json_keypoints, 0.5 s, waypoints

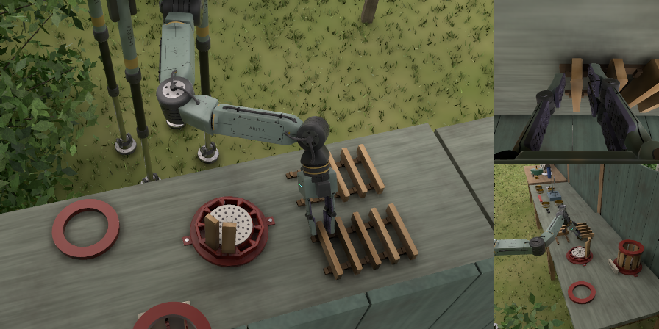R 959 -68 840, 53 -19 -83, 34 94 0, 30. Base. Camera 1361 -658 2058, -44 37 -82, 59 81 5
{"arm": {"points": [895.8, -44.8, 939.3, 950.9, -91.4, 840.2, 967.9, -44.1, 840.1]}, "base": [0.0, 0.0, 0.000]}

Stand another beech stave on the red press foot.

{"arm": {"points": [895.4, -45.2, 934.3, 955.6, -77.5, 835.1, 962.4, -58.4, 835.1]}, "base": [0.1, 0.0, 0.000]}
